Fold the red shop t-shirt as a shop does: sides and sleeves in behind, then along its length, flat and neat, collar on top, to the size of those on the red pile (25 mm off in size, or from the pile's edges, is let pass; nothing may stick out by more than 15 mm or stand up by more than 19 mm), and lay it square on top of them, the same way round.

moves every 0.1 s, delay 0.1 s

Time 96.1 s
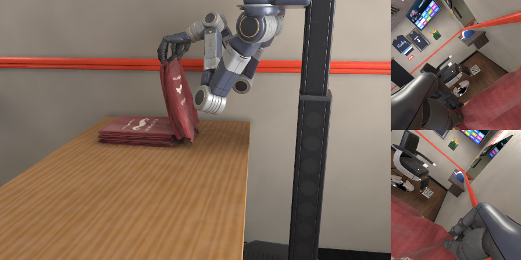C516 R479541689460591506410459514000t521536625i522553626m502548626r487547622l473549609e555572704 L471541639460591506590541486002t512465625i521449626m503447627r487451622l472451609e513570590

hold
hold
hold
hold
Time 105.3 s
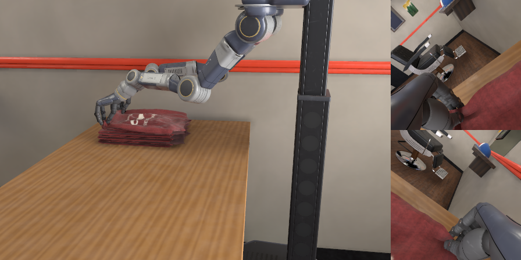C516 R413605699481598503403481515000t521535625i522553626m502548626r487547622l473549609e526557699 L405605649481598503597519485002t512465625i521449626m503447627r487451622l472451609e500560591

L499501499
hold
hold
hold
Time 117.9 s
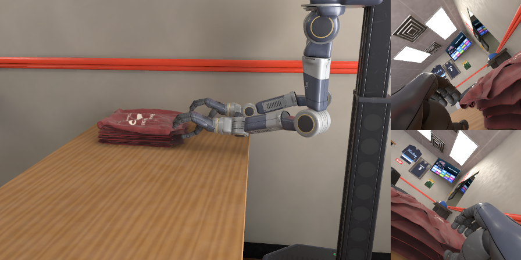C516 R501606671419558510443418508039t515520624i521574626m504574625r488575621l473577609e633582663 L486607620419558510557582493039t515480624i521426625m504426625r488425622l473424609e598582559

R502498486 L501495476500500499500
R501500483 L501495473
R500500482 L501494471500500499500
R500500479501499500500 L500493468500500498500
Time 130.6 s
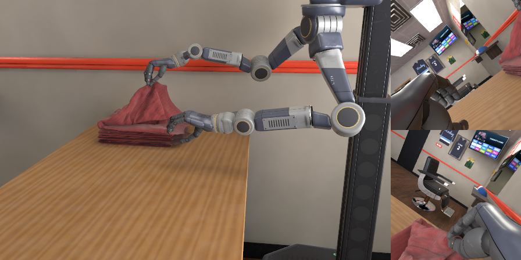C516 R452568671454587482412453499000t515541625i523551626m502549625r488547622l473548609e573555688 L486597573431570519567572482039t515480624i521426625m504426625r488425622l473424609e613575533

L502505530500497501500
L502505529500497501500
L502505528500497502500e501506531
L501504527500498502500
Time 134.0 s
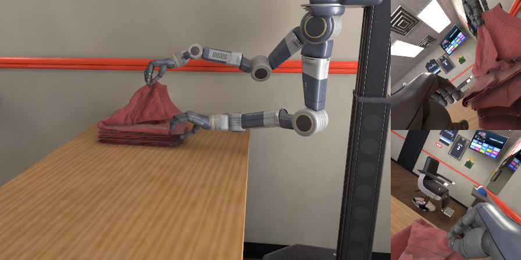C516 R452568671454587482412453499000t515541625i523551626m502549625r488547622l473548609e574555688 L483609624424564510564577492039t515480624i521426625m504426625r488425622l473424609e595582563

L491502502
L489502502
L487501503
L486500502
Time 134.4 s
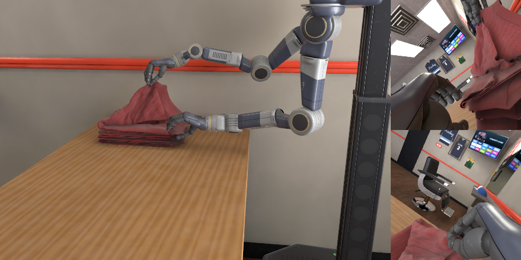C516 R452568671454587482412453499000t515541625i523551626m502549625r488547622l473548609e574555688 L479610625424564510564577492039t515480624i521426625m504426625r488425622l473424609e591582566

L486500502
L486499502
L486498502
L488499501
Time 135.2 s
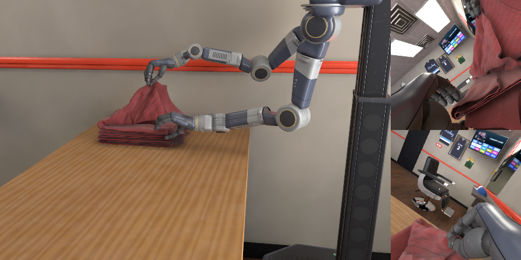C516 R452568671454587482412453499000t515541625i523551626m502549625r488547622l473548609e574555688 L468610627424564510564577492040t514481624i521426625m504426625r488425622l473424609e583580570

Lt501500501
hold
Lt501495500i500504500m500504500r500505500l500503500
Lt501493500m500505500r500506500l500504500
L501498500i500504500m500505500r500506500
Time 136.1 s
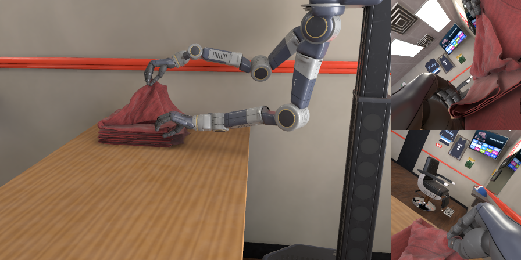C516 R452568671454587482412453499000t515541625i523551626m502549625r488547622l473548609e574555688 L467609627424564509564577492022t515472625i521434625m504435625r488436622l472431609e583580571

L501497500t500495500i500504500m500505500r500506500l500505500
L501497500t500495500i500504500m500505500r500506500l500505500
L501497500499500500500t500494500i500505500m500505500r500506500l500506500
L502497500t500494500i500505500m500505500r500506499l500506500
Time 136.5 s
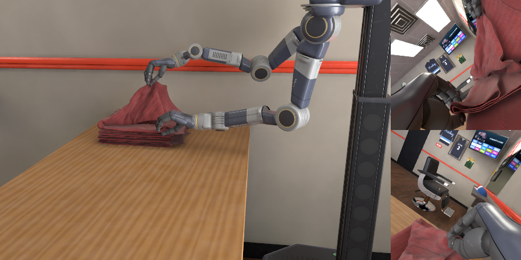C516 R452568671454587482412453499000t515541625i523551626m502549625r488547622l473548609e574555688 L468608627424564509564577492009t515465625i521440625m504442626r488444622l472439610e583580571

L502497500t500494500i500505500m500506500r500506499l500506500
L502497500t500494500i500505500m500506500r500506500l500506500
Lt500494500i500505500m500506500l500506500
L502498500t500493500i500506500m500506500r500504500l500506500
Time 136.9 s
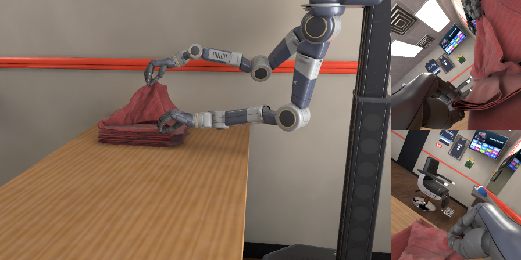C516 R452568671454587482412453499000t515541625i523551626m502549625r488547622l473548609e574555688 L468607627424564509564576492000t515460625i521444626m504448626r488451622l472445610e583580571

L502497500t500493499i500507499m500505499l501506500
Li500508498
L502498500t500492498i500505498
Lt502479493i499512496m501504498
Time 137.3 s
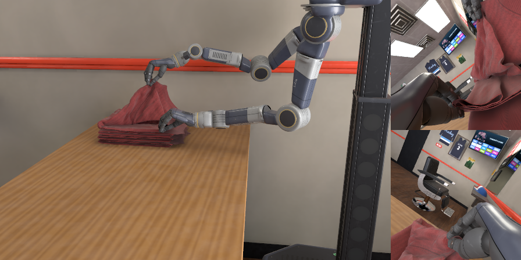C516 R452568671454587482412453499000t515541625i523551626m502549625r488547622l473548609e574555688 L468607627424564509564576492000t515459626i522445627m504452626r488453622l473451610e584581571

Lt504465485i498518492m501508496
Lt505457478i497524489m501510494
hold
hold
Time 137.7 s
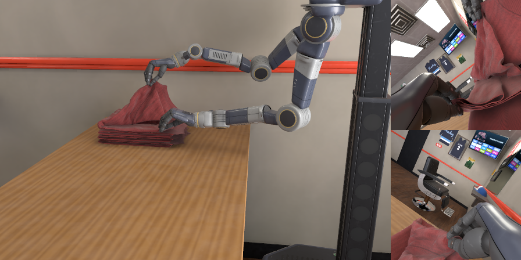C516 R452568671454587482412453499000t515541625i523551626m502549625r488547622l473548609e574555688 L468607628424564509564576492000t514454625i523443627m504453625r488453622l473451610e584581571

L501498499
R502497499 L500495499t506462479
R503496499 L499491498500501499500
R503495500500501500500 L499488497500502498500
R503495500 L499487497500502498500
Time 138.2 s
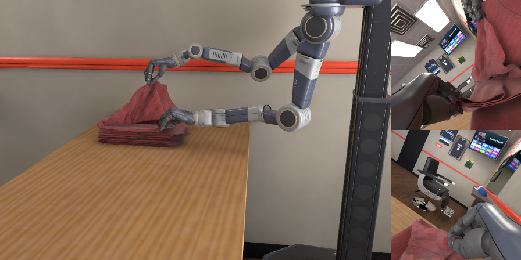C516 R452567671454587483412453499000t515541625i523551626m502549625r488547622l473548609e574555688 L468603627425566510565575491000t515454625i523443627m504453625r488453622l473451610e584581570

R504495500500501500500 L498486497500502499500
R504495500 L497485496500502499500
R504494500500501500500 L497484494500502498500
R505493500 L498483494500502498500
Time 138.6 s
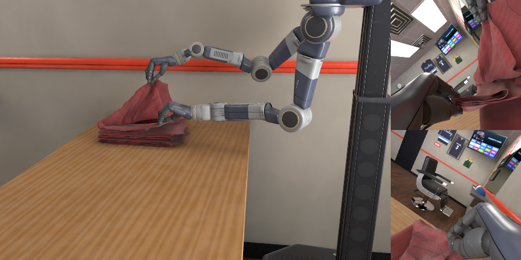C516 R453565671454587483412453500000t515541625i523551626m502549625r488547622l473548609e574556688 L467598626427567512566574489000t515453625i523443627m504453625r488453622l473451610e585581570

R505493500500501500500 L498482494500502498500
R505493500 L498482493500503498500
R506493500500501500500 L498482492500503498500
R506493500 L499483490500503498500
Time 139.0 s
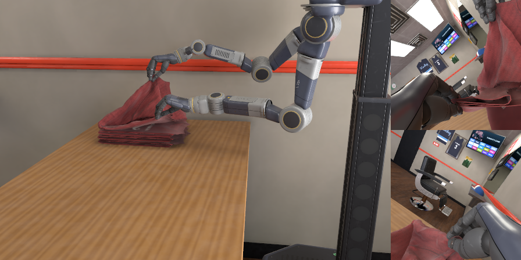C516 R455562672453587484412453501000t515541625i523551626m502549625r488547622l473548609e575556688 L465591623430570515568572486000t515453625i523443627m504453625r488453622l473451610e585581570

R507492500499501500500 L500483490499503498500
R507492500499501500500 L500483488499503498500
R508492500500501499500 L500482487499503498500
R508491501500502499500 L500483485499503498500
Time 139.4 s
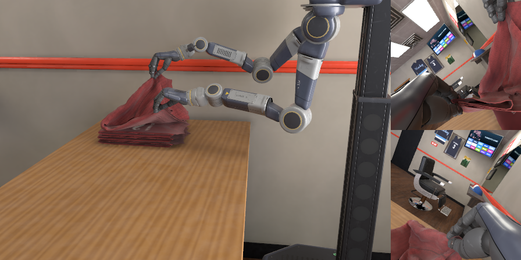C516 R457559672454587484412453503000t515541625i523551626m502549625r488547622l473548609e576557689 L465584619433572517570570483000t515453625i523443627m504453625r488453622l473451610e584581567

R509491500 L499483484500504498500
R509491500500501500500 L499482483500504498500
R509490500499501499500 L500482481499503498500
R510490501499501499500 L500483480499503498500
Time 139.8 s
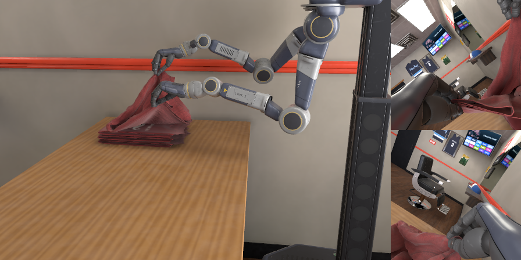C516 R461556672454587484411454505000t515541625i523551626m502549625r488547622l473548609e577558689 L464577612436574520571567479000t515453625i523443627m504453625r488453622l473451610e582581563

R511490501500502500500 L499483479499504498500
R511491501500502500500 L499482478499504498500
R511491501499501499500 L499483477500504498500
R511491501499501499500 L499483477500504498500
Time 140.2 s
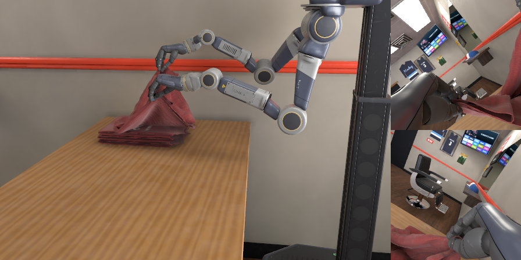C516 R465552673454587485411455508000t515541625i523551626m502549625r488547622l473548609e578559689 L463569602439576522572565474000t515453625i523443627m504453625r488453622l473451610e579580560

R512491500 L499484477499504498500
R512491500500502499500 L500484477499504498500
R512491500 L500484477499504498500
R512492500499501500500 L500484477499503498500
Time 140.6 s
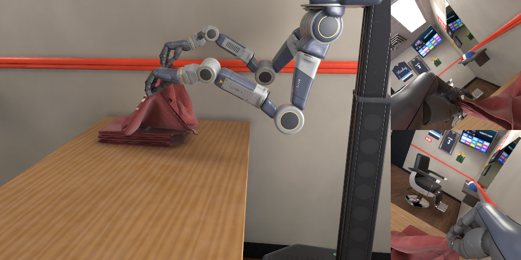C516 R470548673455588485411456510000t515541625i523551626m502549625r488547622l473548609e580560690 L463563592443578525572562469000t515453624i523443627m504453625r488453622l473451610e574578556

R512492501499501500500 L500484477500503498500
R512492500 L500485478500503499500
R512492500500501499500 L500486478499503499500
R512493500499502499500 L501486478499503499500e488493486
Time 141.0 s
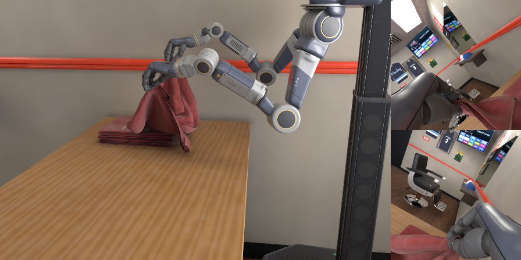C516 R474545673455588485411456512000t515541625i523551626m502549625r488547622l473548609e581561690 L462556583446580527572560465000t515453624i523443627m504453625r488453622l473451610e570576553

R512493500 L502486478500503499500
R512493500 L502487478500503499500
R512493500500501500500 L502487478499502499500
R512493500499501500500 L503487478499502499500
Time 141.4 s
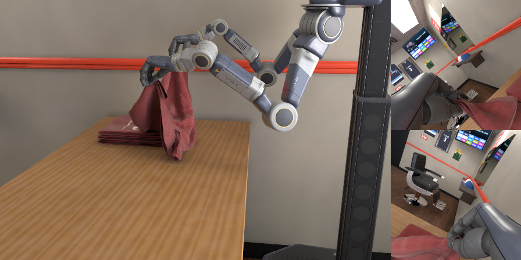C516 R479542673455588485411457514000t515541625i523551626m502549625r488547622l473548609e582562690 L463551573449581528571559461000t515453624i523443627m504453625r488453622l473451610e565573547

R512493500499501500500 L503487478499503499500
R513494500 L503488478500503499500
R512494500499501500500 L503489479500502499500
R512494500 L503489480499502499500
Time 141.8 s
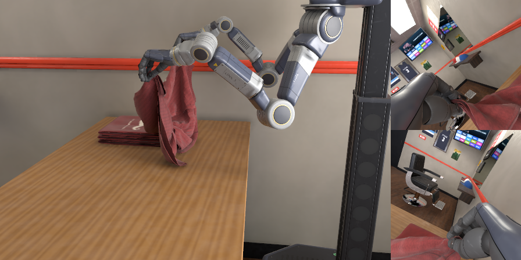C516 R484540673455588484411457516000t515541625i523551626m502549625r488547622l473548609e583563690 L464546563451582530570557458000t515453624i523443627m504453625r488453622l473451610e562570542

R512494500500501500500 L503489480499502499500
R512495500 L504490481500502499500
R511495500499501499500 L504490481500502499500
R511495500e501499504 L504490482499503499500
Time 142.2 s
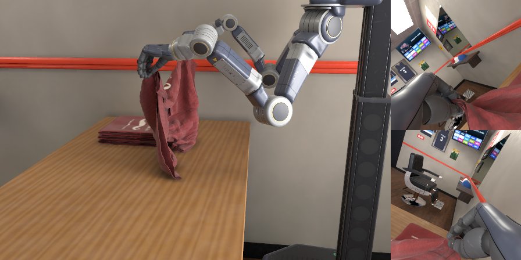C516 R489538673455588485411457517000t515541625i523551626m502549625r488547622l473548609e584564690 L465542554453583531570556455000t514453624i523443627m504453625r488453622l473451610e559566538

R511495500500501500500 L504491482
R510496500 L504492483500502500500
R510496500499501500500 L504493484500502499500
R510496500 L504493485
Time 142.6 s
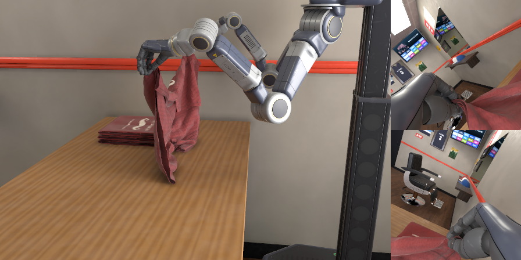C516 R492536673455588485411457519000t515541625i523551626m502549625r488547622l473548609e585564691 L466538546455583532569555452000t514453624i523443627m504453625r488453622l473451610e556563533

R509496500 L503493486499501500500
R509497501 L503493487499502500500
R508497500 L504494488
R508497500499501500500 L504495489500501499500
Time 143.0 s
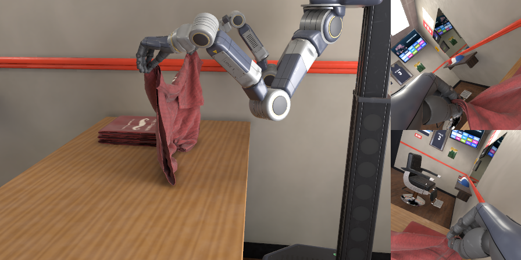C516 R496535672454588484412458520000t515541625i523551626m502549625r488547622l473548609e586565691 L467536540456584532568554450000t514453624i523443627m504453625r488453622l473451610e555560530

R507497500 L503496490500501499500
R506498500 L503495491
R504499501 L502497495500501500500
hold
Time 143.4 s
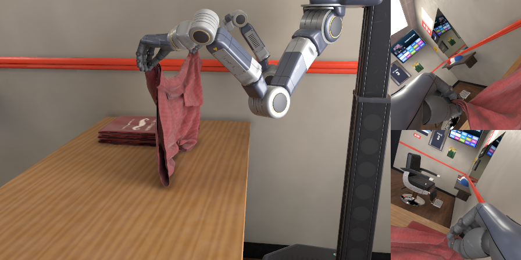C516 R498534672454587484412458521000t515541625i523551626m502549625r488547622l473548609e586565691 L467535536458585533568553450000t514453624i523443627m504453625r488453622l473451610e554558528

R502499501
hold
hold
hold
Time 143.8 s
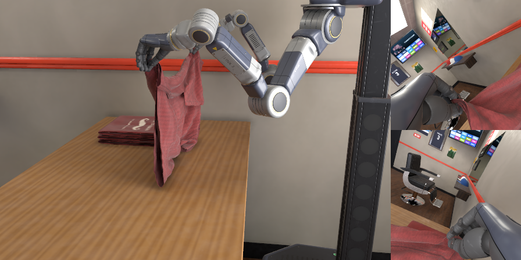C516 R498534672454588484412458521000t515541625i523551626m502549625r488547622l473548609e586565691 L467535536458585533568553449000t514453624i523443627m504453625r488453622l473451610e554558528

L502498501
R502499501 L503498502
hold
hold
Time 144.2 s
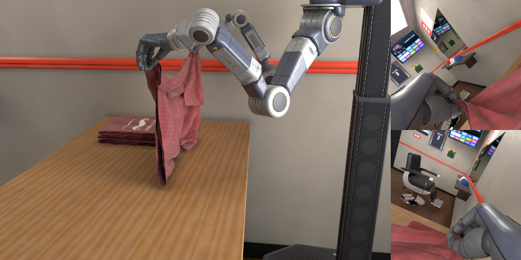C516 R498534672454588484412458521000t515541625i523551626m502549625r488547622l473548609e586565691 L468534536458585533568553449000t514453624i523443627m504453625r488453622l473451610e554558528

hold
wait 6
B499502500
B495507502
B490515504
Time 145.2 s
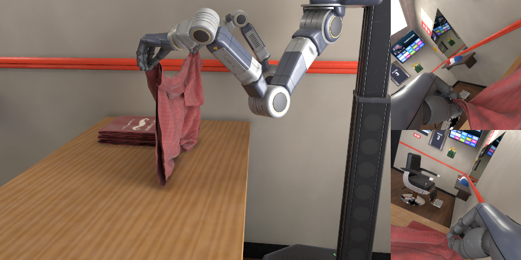C516 R498534671455588484412458521000t515541625i523551626m502549625r488547622l473548609e587565689 L468534535458585532568553449000t514453624i523443627m504453625r488453622l473451610e555558526

B485524505
R503497495 B480532507
B475539509
B471545511
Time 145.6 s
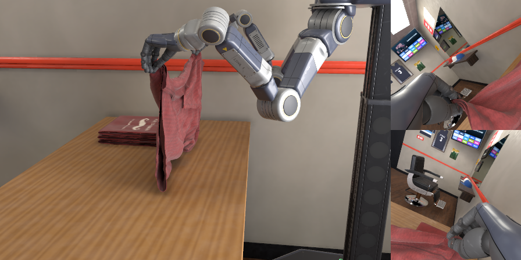C516 R502534653455587483411458519000t515541625i523551626m502549625r488547622l473548609e590565673 L475534516457585531569553451000t514453624i523443627m504453625r488453622l473451610e561558510

B468550511
B466553512
B465555513
L501499500 B464556513
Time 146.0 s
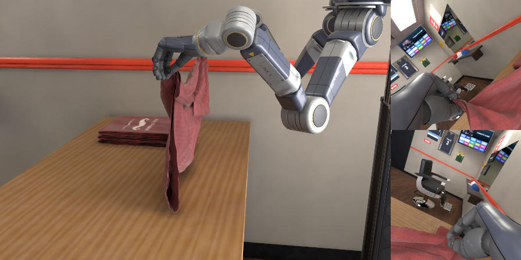C516 R509534622455588481411458515000t515541625i523551626m502549625r488547622l473548609e595565646 L486534484456585530571553453000t514453624i523443627m504453625r488453622l473451610e573558481

B464555513
B465553513
B467551512
B470547510
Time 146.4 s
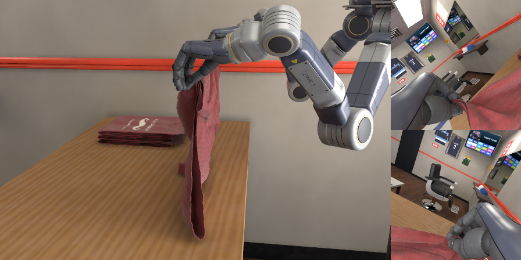C516 R517534589456588480410458512000t515541625i523551626m502549625r488547622l473548609e603565617 L500534451455584529572553456000t514453624i523443627m504453625r488453622l473451610e587558452

B474541509
B478534508
B482527507
B487520505
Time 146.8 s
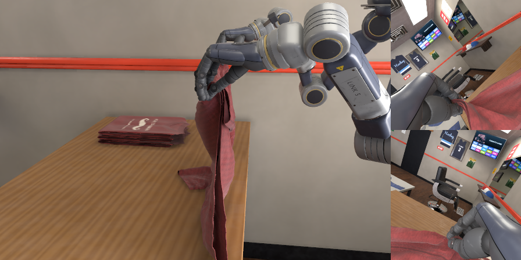C516 R523534569457588479410458509000t515541625i523551626m502549625r488547622l473548609e608565599 L509535430454584527573553458000t514453624i523443627m504453625r488453622l473451610e596558433

B493511503
hold
hold
L500499503499500500500
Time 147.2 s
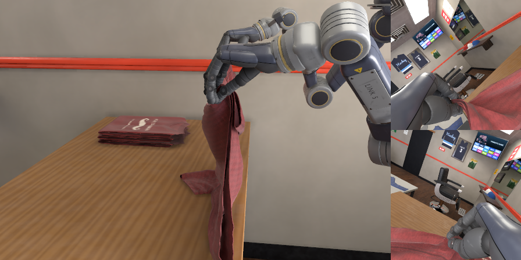C516 R524534566457588478410458509000t515541625i523551626m502549625r488547622l473548609e609565595 L511534427454585527574553458000t514453624i523443627m504453625r488453622l473451610e598558430

hold
hold
hold
hold
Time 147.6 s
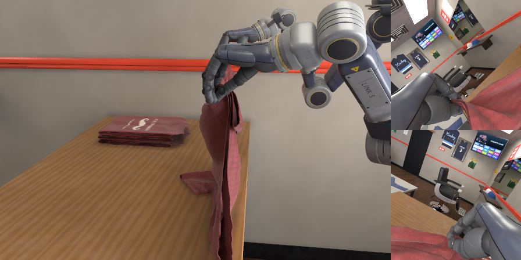C516 R524534565457587478410458509000t515541625i523551626m502549625r488547622l473548609e609565595 L511534426454585527574553458000t514453624i523443627m504453625r488453622l473451610e598558430

hold
hold
hold
hold
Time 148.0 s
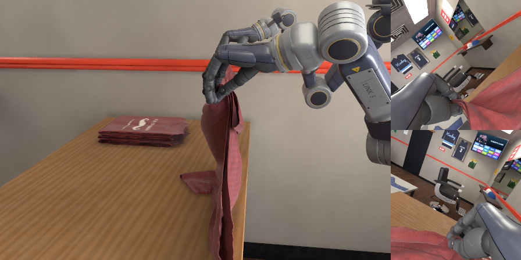C516 R524534566457588478410458509000t515541625i523551626m502549625r488547622l473548609e609565595 L511535427454585526574553458000t514453624i523443627m504453625r488453622l473451610e598558430

R502499500
hold
hold
R505500504 L504499502
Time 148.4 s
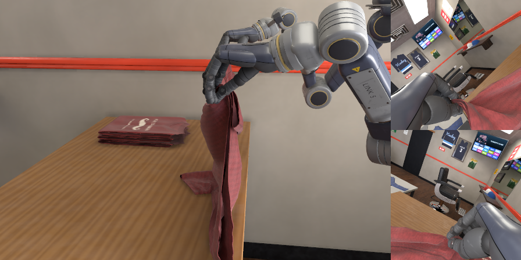C516 R524534565457588478410458509000t515541625i523551626m502549625r488547622l473548609e609565595 L511534427454585527574553458000t514453624i523443627m504453625r488453622l473451610e598558430

R509500507 L507499504500501500500
R512500509 L510499506500502500500
R514500510499500501500 L512500506500502500500
R516500511 L513500506500502500500
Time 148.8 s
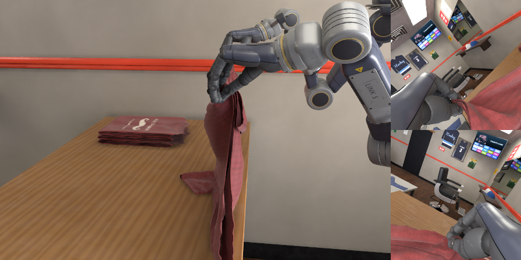C516 R528534568456587478410457509000t515541625i523551626m502549625r488547622l473548609e612567596 L514535428454585527573553456000t514453624i523443627m504453625r488453622l473451610e599560430

R518500512 L513500507500503500500
R519500513 L514500508500503501500
R519501514499500500500 L515500509501503500500
R520501515 L515500509500503500500
